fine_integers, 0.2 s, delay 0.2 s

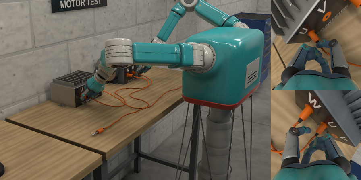R 533 -82 54, 54 4 -84, 7 -100 0, 36, tips 0 -26 122, -12 0 96, 0 24 123, 17 0 76. L 507 383 56, 61 3 -79, 6 -100 1, 27, tips 0 11 116, -12 0 96, 0 -30 123, 17 0 76. Base. Camera -494 1421 600, 54 -77 -34, -82 -58 1
53336,-8211,5397,-29964,-979,-8750,3565,0,-2554,12168,-1156,0,9630,0,2351,12281,1735,0,7624,50668,38320,5583,-29634,-873,-10052,2670,0,1059,11605,-1153,0,9634,0,-2951,12291,1736,0,7623,0,0,0

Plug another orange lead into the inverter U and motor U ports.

53566,-8341,5243,-29964,-976,-8738,3501,0,-2553,12176,-1859,0,8356,0,2400,12261,1727,0,7892,50952,37835,5227,-29689,-795,-10055,4380,0,2646,12227,-1788,0,8421,0,-2931,12326,1746,0,7985,15,0,0
